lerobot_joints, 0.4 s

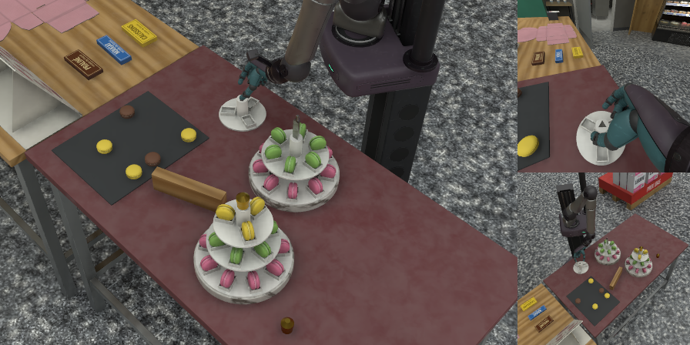R joints -52 41 -19 136 107 -37 37, 382 12 105, 54 -7 -84, -12 -99 0, 31, tips 15 15 124, 15 79 125, 7 43 74, -10 40 66, -21 39 60. Torso joints 752. Base. Camera 665 1454 1439, -15 -64 -75, -98 22 1
{"j1.pos": -51.5, "j2.pos": 41.0, "j3.pos": -18.6, "j4.pos": 135.8, "j5.pos": 106.7, "j6.pos": -37.4, "j7.pos": 36.7, "grip.pos": 33, "thumb_x.pos": 14.8, "thumb_y.pos": 14.6, "thumb_z.pos": 124.4, "index_x.pos": 14.7, "index_y.pos": 78.7, "index_z.pos": 125.4, "middle_x.pos": 6.6, "middle_y.pos": 43.1, "middle_z.pos": 74.1, "ring_x.pos": -9.8, "ring_y.pos": 40.1, "ring_z.pos": 65.6, "little_x.pos": -21.5, "little_y.pos": 39.2, "little_z.pos": 59.5, "t1.pos": 751.8, "forward.pos": 0.0, "left.pos": 0.0, "turn_left.pos": 0.0}

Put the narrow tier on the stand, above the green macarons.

{"j1.pos": -51.9, "j2.pos": 46.0, "j3.pos": -18.7, "j4.pos": 135.1, "j5.pos": 104.2, "j6.pos": -35.3, "j7.pos": 42.2, "grip.pos": 33, "thumb_x.pos": 15.0, "thumb_y.pos": 14.3, "thumb_z.pos": 124.5, "index_x.pos": 14.7, "index_y.pos": 78.8, "index_z.pos": 125.4, "middle_x.pos": 6.7, "middle_y.pos": 43.5, "middle_z.pos": 73.6, "ring_x.pos": -9.8, "ring_y.pos": 40.6, "ring_z.pos": 65.1, "little_x.pos": -20.8, "little_y.pos": 39.3, "little_z.pos": 58.9, "t1.pos": 751.8, "forward.pos": 0.1, "left.pos": -0.1, "turn_left.pos": 0.0}
